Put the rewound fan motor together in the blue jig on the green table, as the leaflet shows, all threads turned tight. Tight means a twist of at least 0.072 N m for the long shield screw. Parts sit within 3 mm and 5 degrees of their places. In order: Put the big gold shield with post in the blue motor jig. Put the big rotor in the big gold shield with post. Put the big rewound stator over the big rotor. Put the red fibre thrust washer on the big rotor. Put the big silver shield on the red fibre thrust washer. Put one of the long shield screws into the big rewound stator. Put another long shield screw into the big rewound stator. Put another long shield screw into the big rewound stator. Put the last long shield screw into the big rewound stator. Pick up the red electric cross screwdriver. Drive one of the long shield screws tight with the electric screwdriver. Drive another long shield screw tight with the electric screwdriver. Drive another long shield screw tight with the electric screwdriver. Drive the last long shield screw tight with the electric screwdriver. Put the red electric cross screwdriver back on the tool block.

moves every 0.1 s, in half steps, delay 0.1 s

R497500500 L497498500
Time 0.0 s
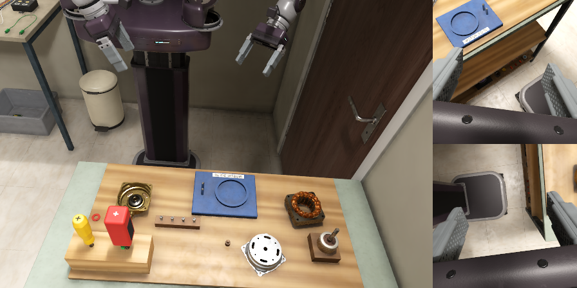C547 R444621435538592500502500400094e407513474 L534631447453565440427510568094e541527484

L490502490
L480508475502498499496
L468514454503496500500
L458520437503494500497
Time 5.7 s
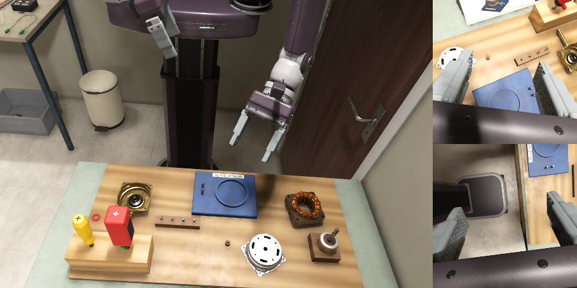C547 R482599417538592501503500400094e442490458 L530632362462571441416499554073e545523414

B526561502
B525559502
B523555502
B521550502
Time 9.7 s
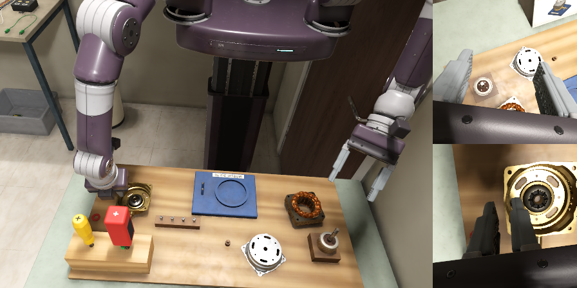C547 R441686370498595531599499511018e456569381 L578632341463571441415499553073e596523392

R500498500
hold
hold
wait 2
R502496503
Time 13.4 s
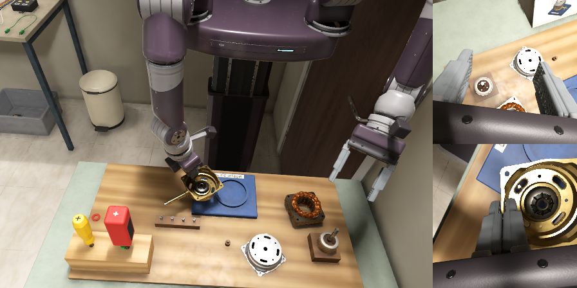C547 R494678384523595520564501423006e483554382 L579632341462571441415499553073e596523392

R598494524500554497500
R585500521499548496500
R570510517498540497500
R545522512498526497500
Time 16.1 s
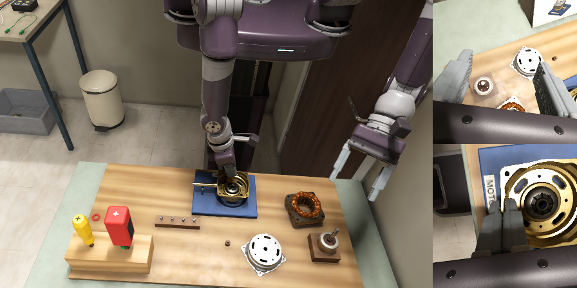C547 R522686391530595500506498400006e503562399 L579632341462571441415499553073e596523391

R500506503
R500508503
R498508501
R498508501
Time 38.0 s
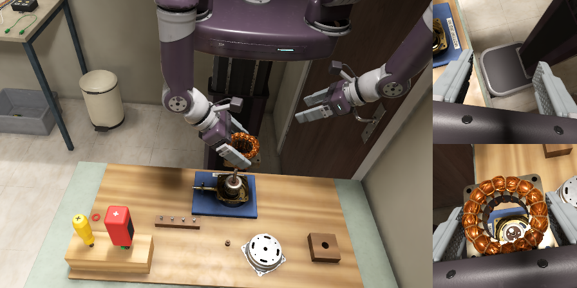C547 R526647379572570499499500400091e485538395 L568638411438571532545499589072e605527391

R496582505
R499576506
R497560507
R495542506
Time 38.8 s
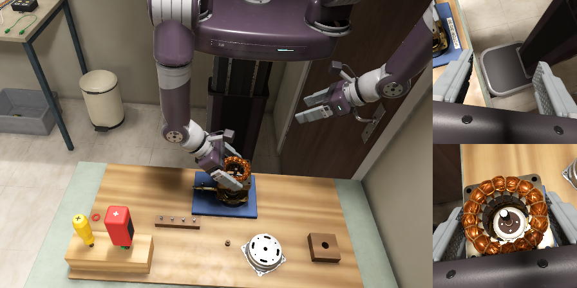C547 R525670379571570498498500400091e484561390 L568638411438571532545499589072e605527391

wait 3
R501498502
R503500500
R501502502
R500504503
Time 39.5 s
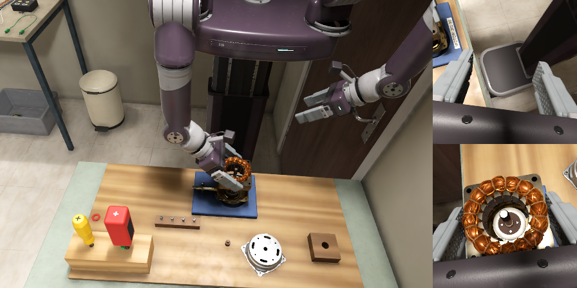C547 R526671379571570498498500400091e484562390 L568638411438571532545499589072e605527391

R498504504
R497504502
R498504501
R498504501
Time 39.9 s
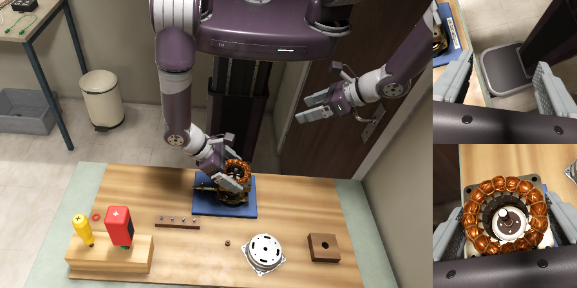C547 R526673379571570498498500400091e484564389 L568638411438571532545499589072e605527391

R497504502
R497502502
R498504504
R500504503
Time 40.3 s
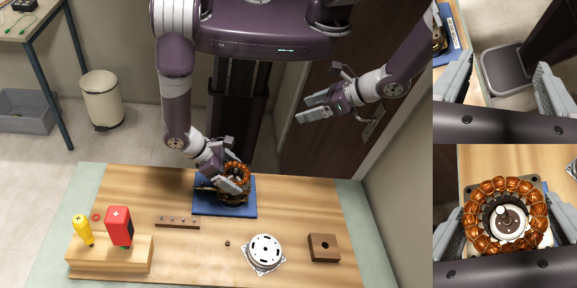C547 R526675379571570498498500400091e484566389 L568638411438571532545499589072e605527391

R500504503
R497504502
R497504502
R498504501
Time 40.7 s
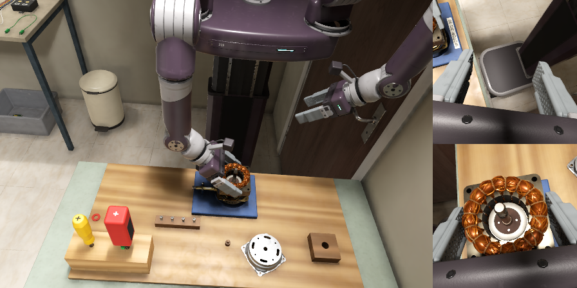C547 R526678379571570498498500400091e484569389 L568638411438571532545499589072e605527391

R498504504
R498504504
R498504501
R498504501
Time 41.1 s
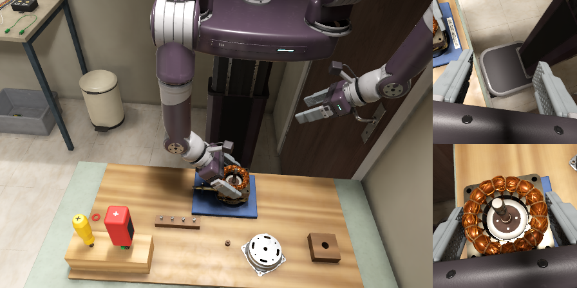C547 R526680379571570498498500400091e484571389 L568638411438571532545499589072e605527391

R498504504
R497502502
R498504501
R498504501
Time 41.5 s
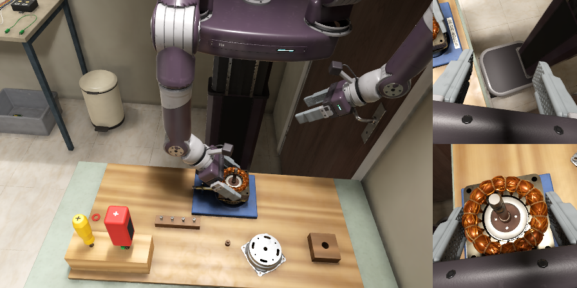C547 R526682379571570498498500400091e484573389 L568638411438571532545499589072e605527391

hold
hold
hold
R500500503500500500510
hold
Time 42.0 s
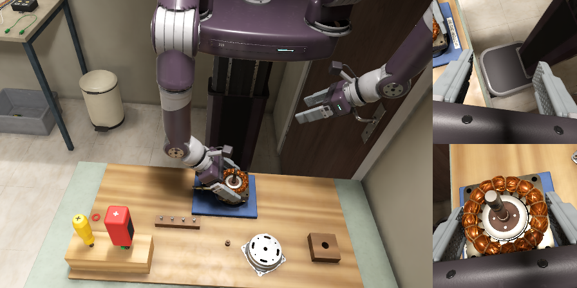C547 R526684379571570498498500400091e484575389 L568638411438571532545499589072e605527391

R501488504
R500466503
R498444501
R497426502
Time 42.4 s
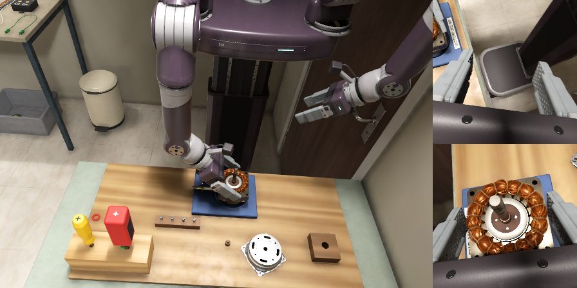C547 R526682379571570498498500400094e484571389 L568638411438571532545499589072e605527391

R486422500501500502500
R468428496500500507500
R441452490502500513489
R417488483503498518500
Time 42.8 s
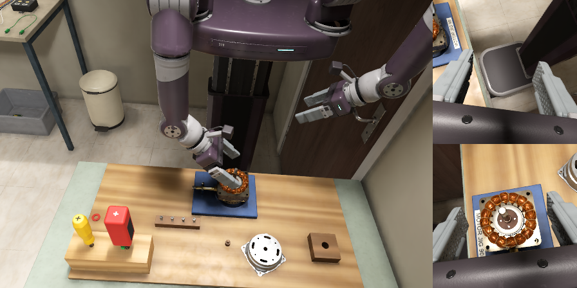C547 R522665378569572497497499400094e482555391 L568638411438571532545499589072e605527391

R402516478503500522488
R397530479502500523500
R397534479500500524493
R399536481501500526500
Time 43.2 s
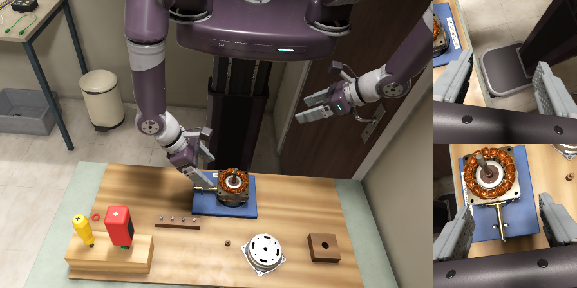C547 R505665374559580498497500400077e472551390 L568638411438571532545499589072e605527391

R397536479501500526493
R397536479501502526500
R397536479501502526493
R397534479501500526500
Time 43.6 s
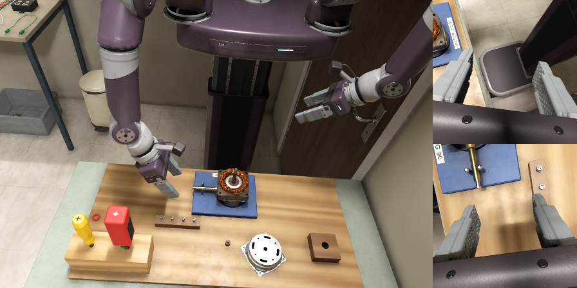C547 R483673369545589499497500400063e463555388 L568638411438571532545499589072e605527391

R397534479501500526494
R397534479500502527500
R396534480500502527493
R399532481501500526500
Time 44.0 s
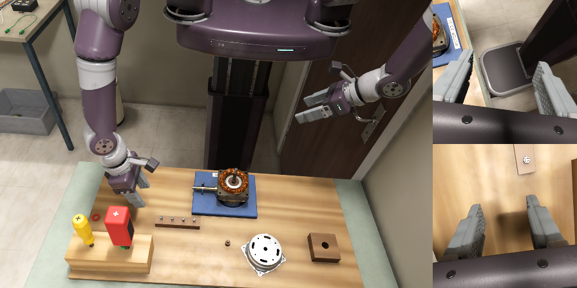C547 R458682364526597499497500400050e454561386 L568638411438571532545499589072e605527391

R401532481501500526494
R404530482501502526500
R418524484501502522497
R439518489500500517500
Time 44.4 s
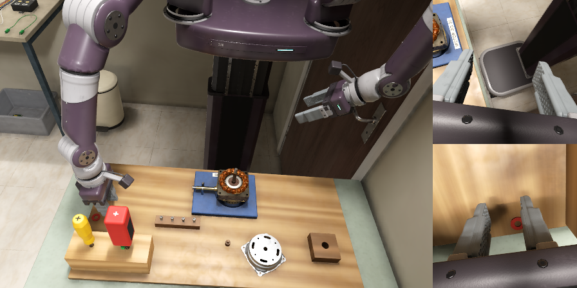C547 R437689359509600500496501400037e448570386 L567638411438571532545499589072e605527391

R462510495499500513500
R484504499
hold
hold
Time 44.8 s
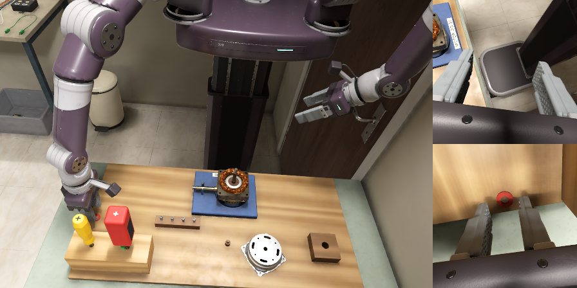C547 R428692357501600501496501400034e446574387 L567638411438572532545499589072e605527391

hold
hold
hold
R501496502
hold
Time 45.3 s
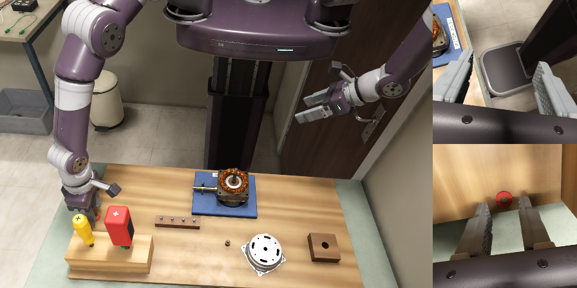C547 R428692357500600500496500400034e447574387 L567638411438571532545499589072e605527391

hold
hold
R501500502
R502506503
R502508503
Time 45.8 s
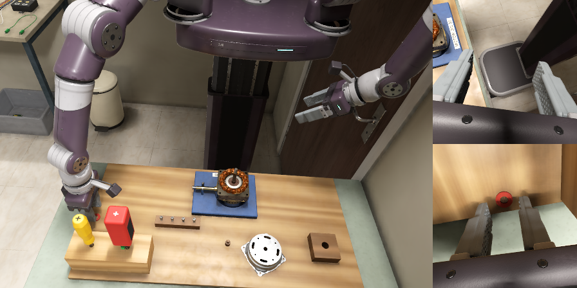C547 R428692357500600500496500400034e447574387 L567638411438571532545499589072e605527391

R501508502
R501508504
R501508504
R501508502
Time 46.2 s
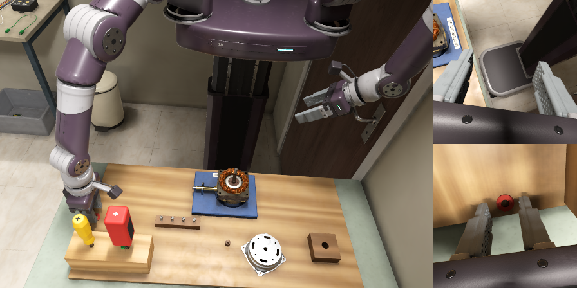C547 R428694357500600500496500400034e447577387 L567638411438571532545499589072e605527391

R501510502
R502510503
R501508502
R501508502
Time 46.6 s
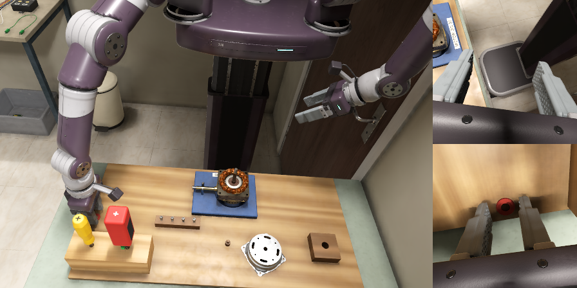C547 R428697357500600500496500400034e447579387 L567638411438571532545499589072e605527391

R501508502
R500506503
R500506503
R501506502
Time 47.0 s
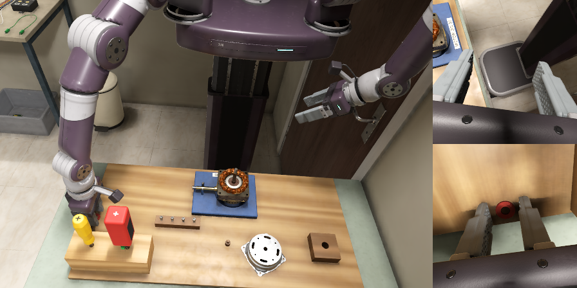C547 R428699357500600500496500400034e447581387 L567638411438571532545499589072e605527391

R501504502
R501498502
hold
hold
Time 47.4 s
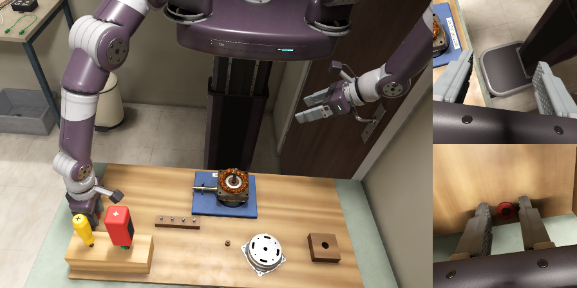C547 R428699357500600501496501400034e447582387 L568638411438571532545499589072e605527391

hold
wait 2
R501498502500500500497
hold
hold
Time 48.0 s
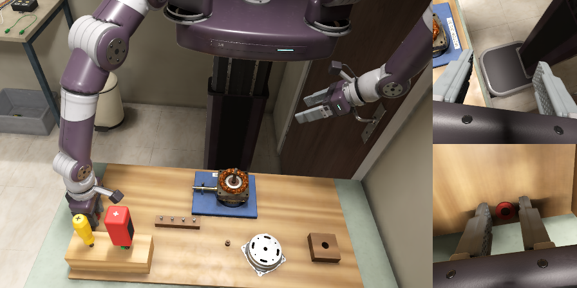C547 R428699357500600500496500400034e447582387 L568638411438571532545499589072e605527391

R501498502500500500497
hold
R501498502500500500497
hold
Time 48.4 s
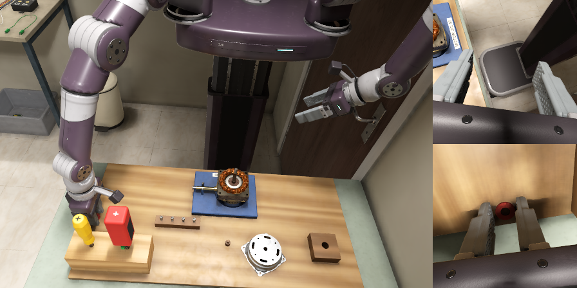C547 R428699357500600501496501400028e447582387 L567638411438571532545499589072e604527391

R501498502500500500497
hold
R501498502500500500497
hold
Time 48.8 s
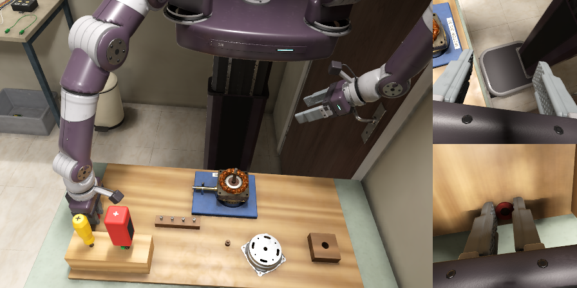C547 R428699357500600501496501400022e447582387 L567638411438571532545499589072e604527391

hold
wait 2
R508478504497500500494
R520458508
R549456514
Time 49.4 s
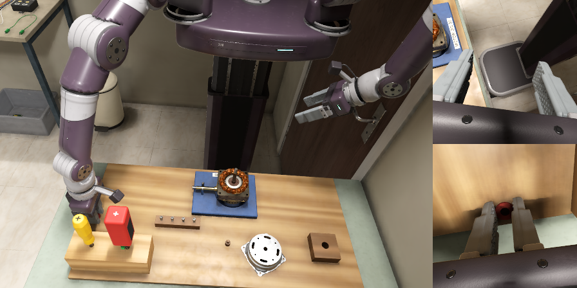C547 R429697357501600500496500400021e447580387 L567638411438571532545499589072e604527391

R580460520
R595460524
R598460524
R598462524
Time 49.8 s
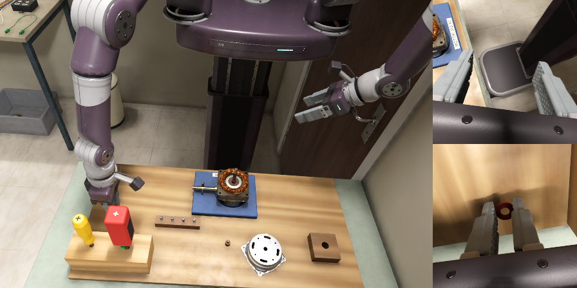C547 R444688361500600499496499400021e455566384 L567638411438571532545499589072e604527391

R598462524
R598462524
R598462524
R598462524
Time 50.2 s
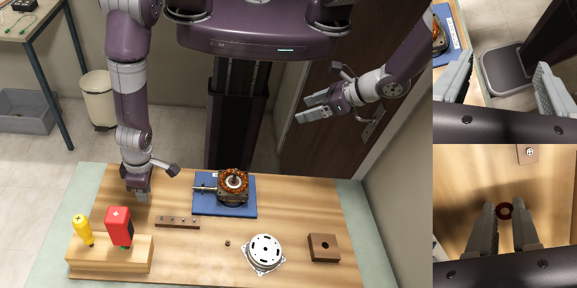C547 R465680366500600499496499400021e469555382 L568638411438571532545499589072e604527391

R597462527
R598462524
R597462523
R598462522
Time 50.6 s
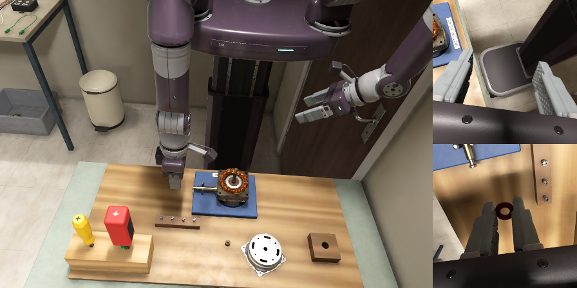C547 R486672371500600499496499400021e486545382 L568638411438571532545499589072e604527391

R598460522
R598460522
R595462521
R590470520502500499500
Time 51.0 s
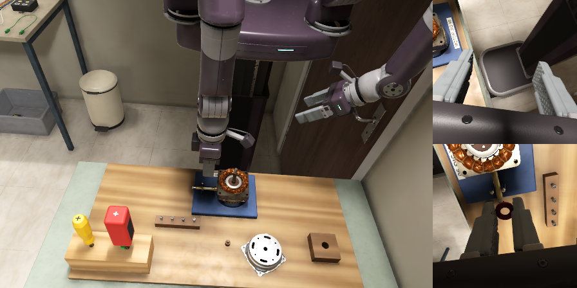C547 R506664377500600499496499400021e505537385 L568638411438571532545499589072e604527391

R576484515
R550506509
R524522503
R509516499
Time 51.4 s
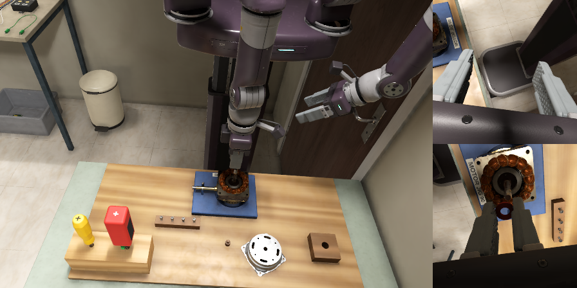C547 R522661381500600500496500400021e518535389 L568638411438571532545499589072e604527391

hold
hold
hold
hold
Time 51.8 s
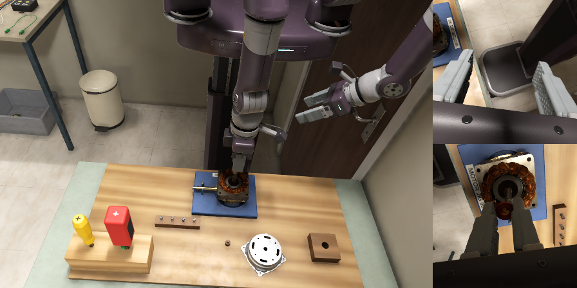C547 R523663380500600500496500400021e519537389 L568638411438571532545499589072e604527391

hold
R497500502
hold
R497500502
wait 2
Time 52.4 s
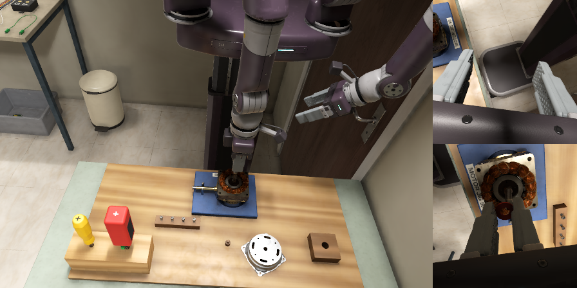C547 R523663380500600500496500400021e519537389 L568638411438571532545499589072e604527391

hold
R497498500
R497500495
R495504496501500502500
R496506498
R497506500
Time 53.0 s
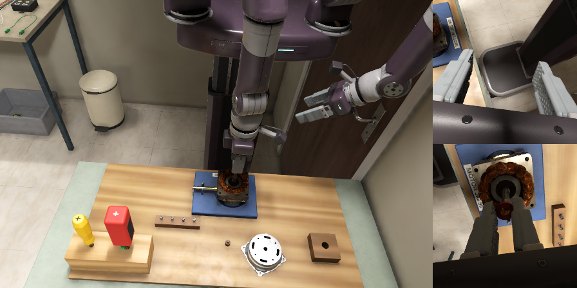C547 R523664379500600501496501400021e519537388 L568638411438571532545499589072e604527391

R498506501
R500506503
R498504504
hold
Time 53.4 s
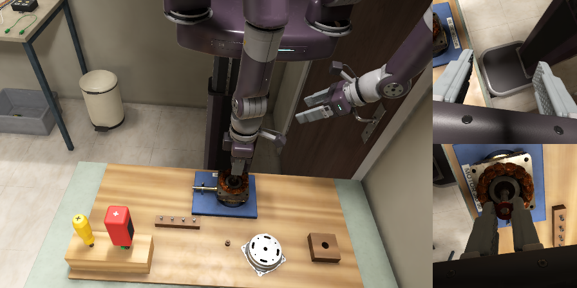C547 R523665379500600501496501400021e520539386 L568638411438571532545499589072e604527391

hold
R497498502
R498494504
R500494503
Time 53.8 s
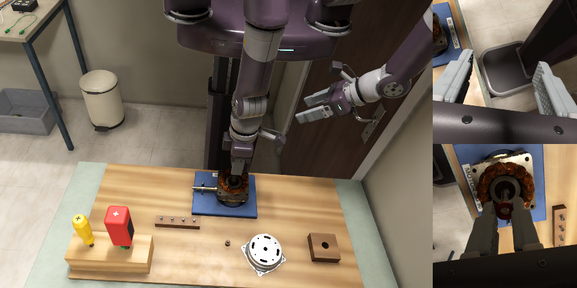C547 R523665379500600501496501400021e520539386 L568638411438571532545499589072e604527391

hold
hold
R497500502
R497502502
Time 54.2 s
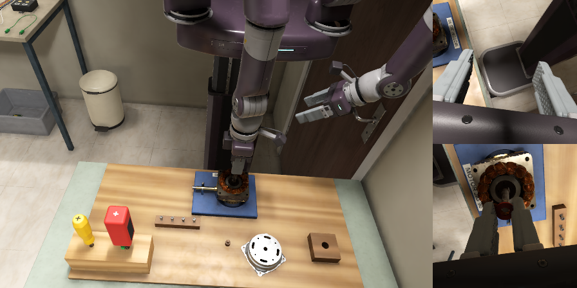C547 R523665379500600501496501400021e520538386 L568638411438571532545499589072e604527391

R498504501
hold
R500502503
Re495504506
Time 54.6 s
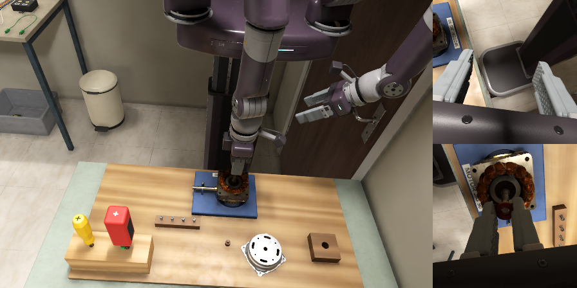C547 R523665379499600501496501400021e520539386 L568638411438571532545499589072e604527391

hold
R497502502
hold
Re495504506
R500498503
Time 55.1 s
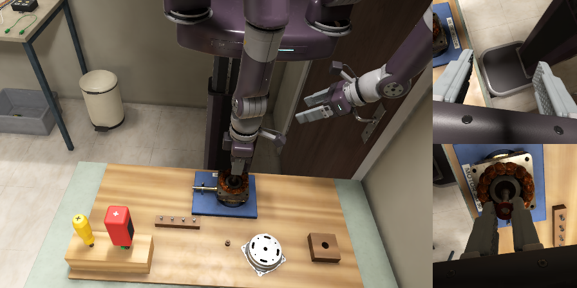C547 R523665379500600500496500400021e520539386 L568638411438571532545499589072e604527391

R500494503
R498494501
hold
hold
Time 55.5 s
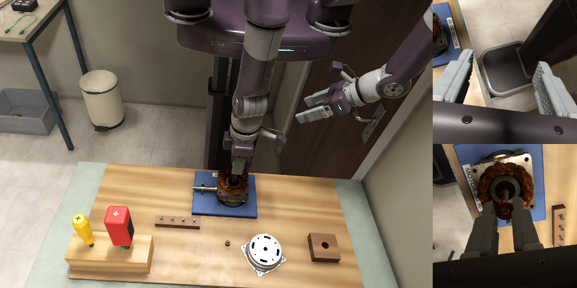C547 R523665379500600501496501400021e520538386 L568638411438571532545499589072e604527391

R497502502
Re496506505
R498502501
R500502503
R500502503
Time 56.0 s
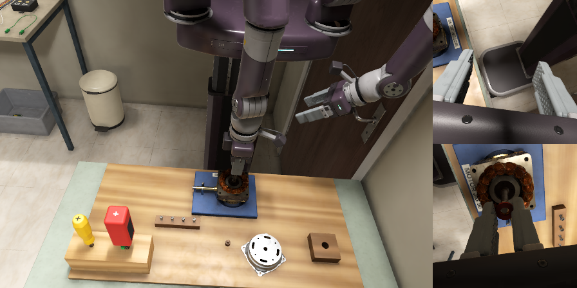C547 R523665379500600501496500400021e520539386 L568638411438571532545499589072e604527391

Re495504506
Re493502507
Re495502506
Re495502506
